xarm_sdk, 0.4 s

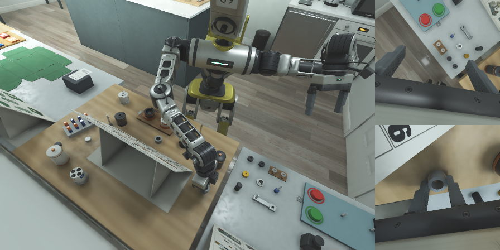R 571 23 26, 6 16 -98, -94 34 0, 32. L 337 373 303, 45 16 -88, 34 -94 0, 110. Base. Camera 863 -47 704, -66 -6 -75, -17 98 7
right.set_servo_cartesian([570.8, 22.6, 26.3, -180.0, 10.0, -110.1])
right.set_gripper_position(248)
left.set_servo_cartesian([337.4, 372.9, 303.3, 179.8, -28.6, 20.2])
left.set_gripper_position(850)
base.move(0.0, 0.0, 0.0)

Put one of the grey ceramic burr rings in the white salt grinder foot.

right.set_servo_cartesian([560.7, 20.6, 47.1, -179.9, 10.0, -108.6])
right.set_gripper_position(191)
